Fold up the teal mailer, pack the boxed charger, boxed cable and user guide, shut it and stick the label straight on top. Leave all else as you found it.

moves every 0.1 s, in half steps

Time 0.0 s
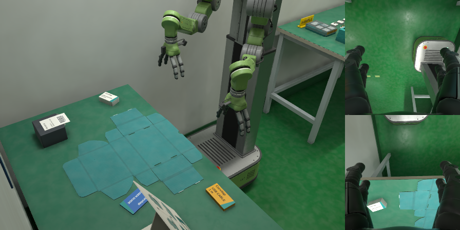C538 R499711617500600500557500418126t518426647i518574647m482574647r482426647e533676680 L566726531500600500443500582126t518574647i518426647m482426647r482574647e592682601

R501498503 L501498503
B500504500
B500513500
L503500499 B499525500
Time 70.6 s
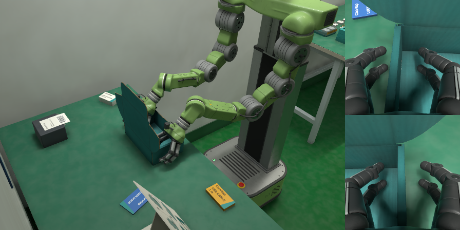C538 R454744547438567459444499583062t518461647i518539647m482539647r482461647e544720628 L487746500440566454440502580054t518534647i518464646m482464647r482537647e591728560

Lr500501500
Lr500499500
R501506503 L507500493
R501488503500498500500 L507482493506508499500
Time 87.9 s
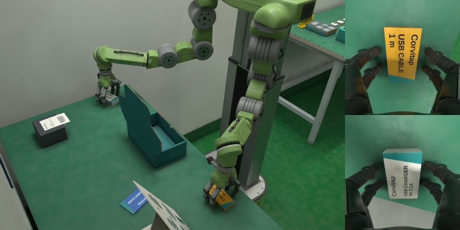C538 R419750607500600500448500415076t518454647i518546647m482546647r482454646e495694620 L547750452500600500584500554076t518546647i518454647m482454647r482546646e579702521

hold
Lr500499501
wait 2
Rt500505500i500495500m500495500r500506500 Lt500495500i500506500m500506500r500494500
Rt500510500i500489500m500489500r500511500 Lt500489500i500511500m500511500r500489500
Rt500512500i500488500m500488500r500512500 Lt500489500i500512500m500512500r500488500
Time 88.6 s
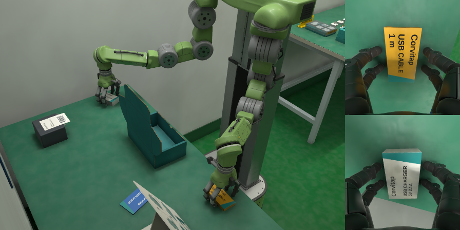C538 R419750607500600500448500415067t518459647i518541647m482542647r482459647e495694620 L547750452500600500584500554066t518541647i518458647m482458647r482543647e579702521

Rt500503500i500495500m500495500r500505500 Lt500500499i500501500m500501500r500498500
Rt500513497i500481496m500481496r500519496 Lt500492498i500513498m500513498r500486498
Rt500503500i500497500m500497500r500503500 Lt500482496i500526494m500526494r500472494
Rt500508499i500489498m500489498r500511498 Lt500471492i500539487m500539487r500460487
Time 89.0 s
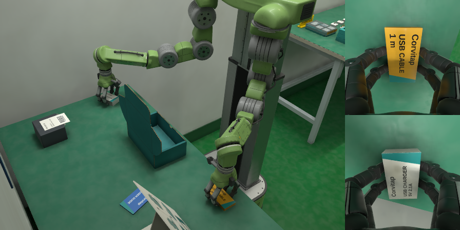C538 R419750607500600500448500415051t518466646i518533646m482533646r482467646e495694620 L547750452500600500584500554050t518533646i518468646m482468646r482534646e579702521

Rt500513498i500481496m500481496r500519496 Lt500480495i500528492m500528492r500472493
Rt500513497 Lt500485497i500520495m500520495r500480496
Rt500510498i500485497m500485497r500515497 Lt500489498i500515497m500515497r500485497
Rt500507499i500489498m500489498r500511498 Lt500492499i500511498m500511498r500489499
Rt500505499i500492499m500492499r500508499 Lt500493499i500509499m500509499r500492499
Rt500504499i500494499m500494499r500506499 Lt500494499i500508499m500507499r500493499
Rt500503499i500495499m500495499r500505499 Lt500495499i500507499m500506499r500494499
R502484501m500495499 Li500506499
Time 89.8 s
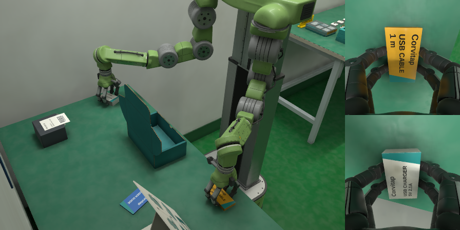C538 R419750607500600500448500415051t518466646i518533647m482533647r482467646e495693620 L546750452500600500584500554050t518534646i518468646m482468646r482534646e579702521

R502458501t500505499i500493499m500493499r500507499
R500432500t500506499i500491498m500491498r500510498 Lt500494499i500507499m500507499r500493499
R503412499t500507499i500490498m500490498r500511498 Li500508498m500508498
R511408502500496500500 Lr500492499
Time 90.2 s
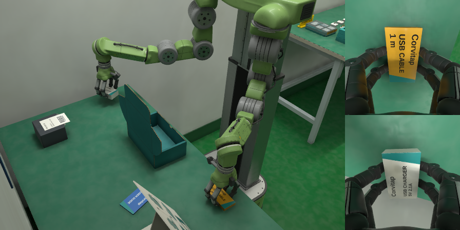C538 R419737607499600500448499415050t518466646i518533646m482533646r482467646e494687619 L546750452500600500584501554050t518534646i518467646m482468646r482534646e579702521

R526418505501490498500
R543444492501482498500r500510498e526480500 Lt500493499i500509499
R560470467501472498500e536510492 Lm500509499r500491499e500500500
R567490441499466497500t500506499i500491499m500492499e542520487 L502488501i500510499
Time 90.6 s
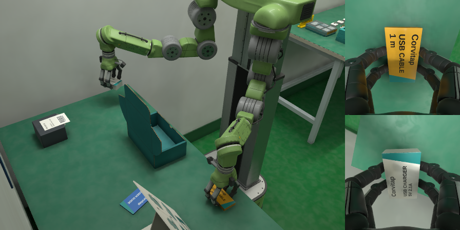C538 R427724604499600500459500409050t518467646i518533646m482533646r482467646e500684619 L547750452500600500584500554050t518533646i518467646m482468646r482534646e579702521

R566498421499464497500r500509499e535516480 L502464501i500510498
R565500411499464497500i500492499e531514478 L500436500m500509498r500492499
R566502407499464497500t500505499 L501416503
R565502408499464497500 L496408507500502500500t500494499i500508499m500508499r500493499
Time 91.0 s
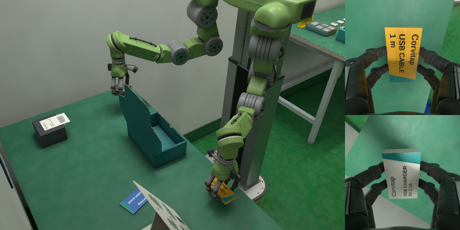C538 R441724586499600500485500401050t518467646i518533647m482533647r482467646e508687615 L546738452500600500584501554050t518534646i518468646m482468646r482534646e578694520

R566502409499464497500 L487414516501508498500m500507499
R565500408498464499500r500508498 L470432531501524498500i500507499e487472501
R565500408498464499500 L448462550502546501500e485496512
R565500408498464499500 L431484565502562501500
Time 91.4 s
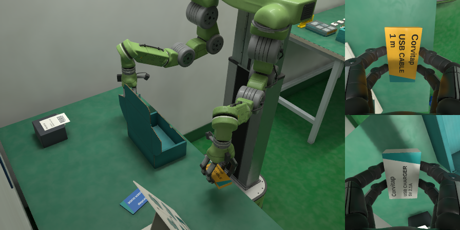C538 R454724566499600500511501401050t518467646i518533647m482533647r482467646e513687610 L540725458500600499593501538050t518534646i518467646m482468646r482534646e576688521

R563500410498464499500 L424494572501566498500
R563502410498464499500 L422500576501568498500
R565500408498464499500 L419498576502568501500
R565498408498464499500 L419500576502566501500
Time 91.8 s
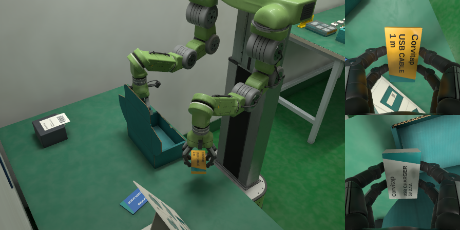C538 R468724546499600500537501407050t518467646i518533647m482533647r482467646e515686602 L523724474500600499599499489050t518534646i518467646m482468646r482534646e572689526

R563498410498464499500 L422500576502566501500
R549498432498474499500 L440498559502552501500
R525498469498488499500 L471498529502526501500
hold
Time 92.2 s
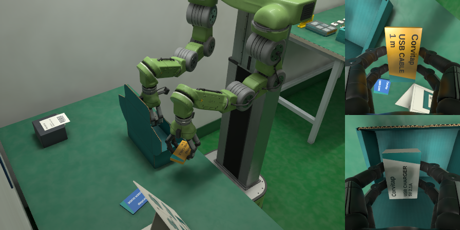C538 R477724532500600501554501416050t518467646i518533647m482533647r482467646e516685595 L510724485501600500589499454050t518534646i518467646m482468646r482534646e568689528

R502498501 L502498504
hold
hold
R501500503
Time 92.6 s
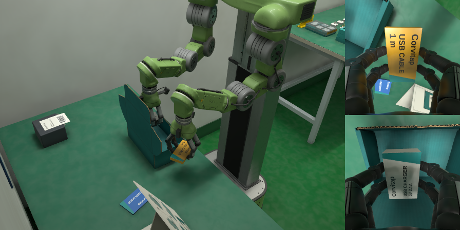C538 R478724532500600500554500416050t518467646i518533647m482533647r482467646e515685595 L511724485500600500589500454050t518534646i518467646m482468646r482534646e568689528

hold
L499498502
L499498502
hold
L502500501
hold
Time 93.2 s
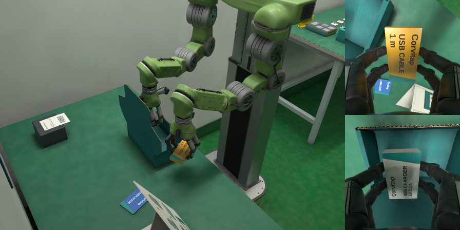C538 R478724532500600500554500416050t518467646i518533647m482533647r482467646e516685595 L510724485500600500589500454050t518534646i518467646m482468646r482534646e568689528

R502506501
R502544501
R502582501500502500500
R501592503
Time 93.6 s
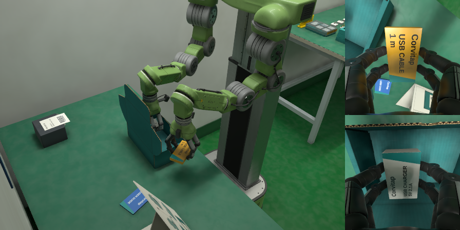C538 R478736532500600501553500415050t518467646i518533647m482533647r482467646e516691596 L510724485500600500589500454050t518534646i518467646m482468646r482534646e568689528

R501580503
R501562503
R502546501
R502524501
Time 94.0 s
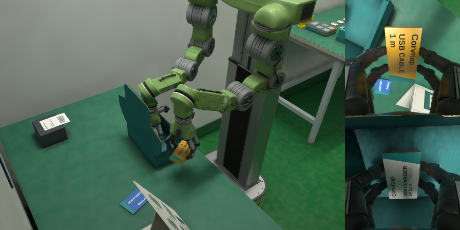C538 R478749532500600501553500415050t518467646i518533647m482533647r482467646e517699597 L510724485500600500589500454050t518534646i518467646m482468646r482534646e568689528

hold
hold
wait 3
R502500504
hold
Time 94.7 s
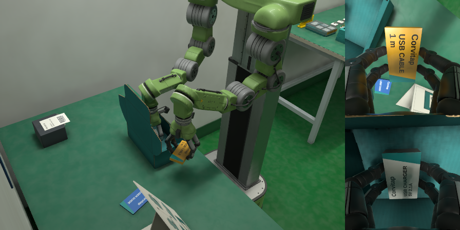C538 R478749532500600500553500415050t518467646i518533647m482533647r482467646e517700597 L510724485500600500589500454050t518534646i518467646m482468646r482534646e568689528

R501498503
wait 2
Rt500503499i500495499m500496499r500504499
Rt500501500i500499500m500499500r500501500
Rt500499500i500501500m500501500r500499500
Rt500498500i500502500m500502500r500499500
Rt500498500i500502500m500502500r500498500
Rt500497500i500503500m500503500r500497500
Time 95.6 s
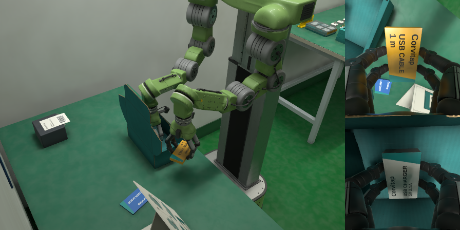C538 R478749532500600500553500415055t518464646i518535647m482536647r482464646e517700597 L510724485500600500589500454050t518534646i518467646m482468646r482534646e568689528

Rt500496500i500505500m500505500r500495500
Rm500504500r500496500
hold
hold
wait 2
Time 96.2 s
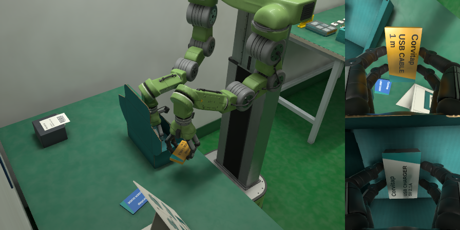C538 R478749532500600500553500415063t518460646i518540647m482540647r482460646e517700597 L510724485500600500589500454050t518534646i518467646m482468646r482534646e568689528

R502484501
R502456501
R502430501
R501416503
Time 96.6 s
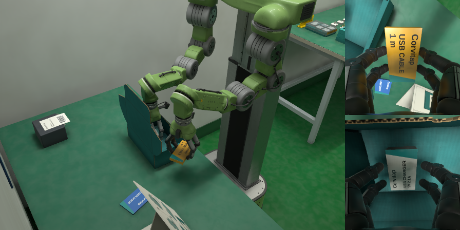C538 R478740532500600500553500415063t518460646i518540647m482540647r482460646e517695597 L510724485500600500589500454050t518534646i518467646m482468646r482534646e568689528

R495416511500506500500 L491498518500508500500
R484426528500516500500 L469498547500522500500
R465448554500534500500 L454498568500532500500
R446472582501556498500e491484535 L450498573500534500500
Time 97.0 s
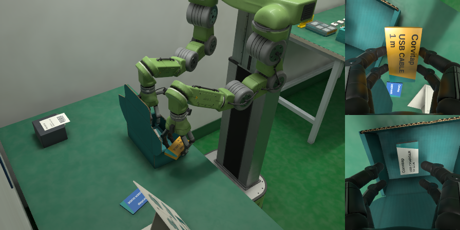C538 R475726536499600499546500411063t518460646i518540647m482540647r482460646e516686599 L506724491500600500584500445050t518534646i518467646m482468646r482534646e566689530

R437490600501570498500e490502541 L450498573500534500500
R433496607500576500500e490508541 L450498573499534502500e486498507
R430498607502576501500e488508537 L451498571501534503500e474500514
R431500610503576499500e485502533 L451496571502534501500e471496515
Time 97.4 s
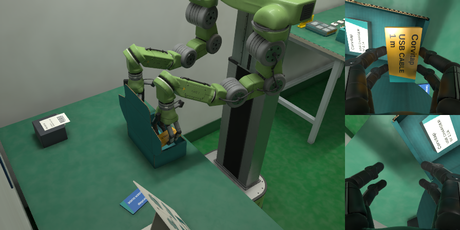C538 R459724560500600499488499401063t518460646i518540647m482540647r482460646e514687608 L493724508500600500564500423050t518534646i518467646m482468646r482534646e561689534

R447500585503560499500 L464498555502528501500e473498511
R475500541502528501500 L483498527
R496502509
R503498499502500501500 L504498498500500500500
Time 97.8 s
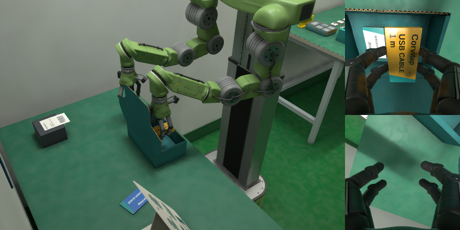C538 R452724571500600500462500407063t518460646i518540647m482540647r482460646e513687612 L488724516500600500554500416050t518534646i518467646m482468646r482534646e558688535

L506498499500500500500
hold
hold
L500546500500502500500
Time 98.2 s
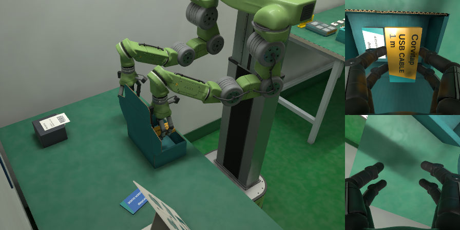C538 R452724571500600500462500407063t518460646i518540647m482540647r482460646e513687612 L488724516500600500554500416050t518534646i518467646m482468646r482534646e558688535

L500590500e512546503
L503598499
L503584499
L502566501
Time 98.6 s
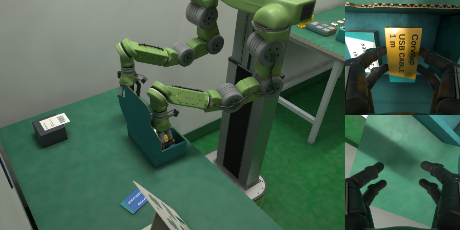C538 R452724571500600500462500407063t518460646i518540647m482540647r482460646e513687612 L488743516501600500553500415050t518534646i518467646m482468646r482534646e560698536

L502548501
L502524501
hold
hold
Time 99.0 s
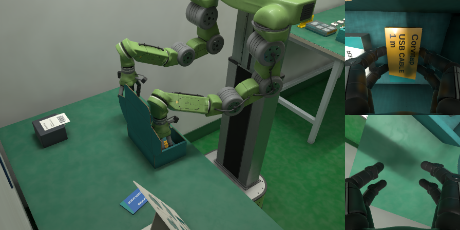C538 R452724571500600500462500407063t518460646i518540647m482540647r482460646e513687612 L488749516500600500554500416050t518534646i518467646m482468646r482534646e561701536

Lt500495499i500506499m500505499r500495499
Lt500498500i500502500m500502500r500498500
Lt500501500i500499500m500499500r500501500
Lt500501500i500499500m500499500r500501500
Lt500502500i500498500m500498500r500502500
Lt500502500i500498500m500498500r500502500
Lt500505500i500494500m500494500r500505500
Lt500504500i500495500r500504500
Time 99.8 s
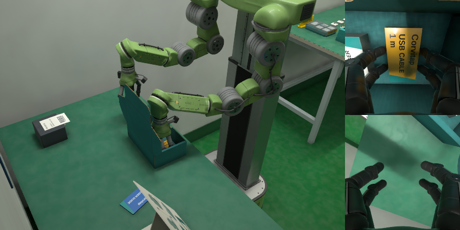C538 R452724571500600500462500407063t518460646i518540647m482540647r482460646e513687611 L488749516500600500553500416060t518539647i518463647m482463647r482539646e561701536

Lr500502500
hold
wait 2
L503496499
L503470499
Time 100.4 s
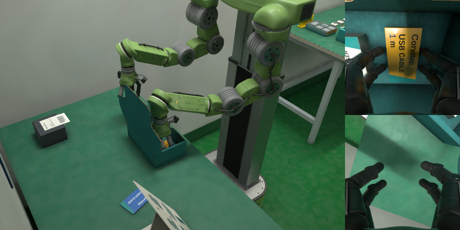C538 R452724571500600500462500407063t518460646i518540647m482540647r482460646e513687612 L488749516500600500553500416063t518540647i518460647m482460647r482540646e561701536

L502442501
L502422501
L504416498
L512420486
